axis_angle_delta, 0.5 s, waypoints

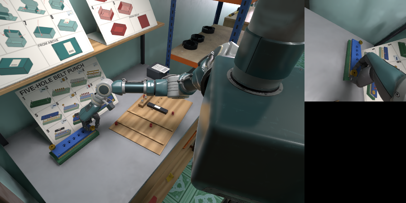R 568 -196 66, 0 0 -100, 67 74 0, 10, tips 16 28 124, 15 62 126, 7 44 64, -10 41 57, -22 41 52. Base. Camera 141 264 736, 20 -73 -66, -96 -29 3

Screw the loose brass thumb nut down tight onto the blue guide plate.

position: 0.0 0.0 0.0; rotation: 0.00 0.00 -1.00 20.7; gripper: 0.0; thumb: 0.2 1.8 -0.6; index: 0.3 -1.5 -0.6; middle: 0.0 0.0 0.0; ring: 0.0 0.2 -0.1; little: 0.0 0.1 -0.1
base: 0.0 0.0 0.0
